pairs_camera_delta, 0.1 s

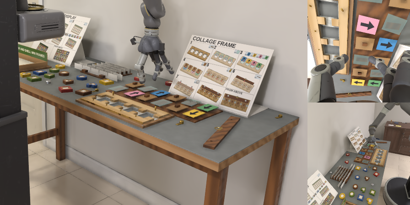R -20 -108 1653, -6 95 31, 61 -21 77, 59, tips 0 -43 176, 30 123 159, 0 39 178, -30 123 159. Base. Camera 539, 6 -95 -32

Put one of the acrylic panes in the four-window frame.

position x=-2 y=-2 z=+57 rotation rx=+2.2 ry=-23.6 rz=-8.1 grip=+1 thumb thumb_x=+0 thumb_y=+0 thumb_z=+1 index index_x=+0 index_y=+2 index_z=-2 middle middle_x=+0 middle_y=+0 middle_z=+0 ring ring_x=+0 ring_y=+2 ring_z=-2
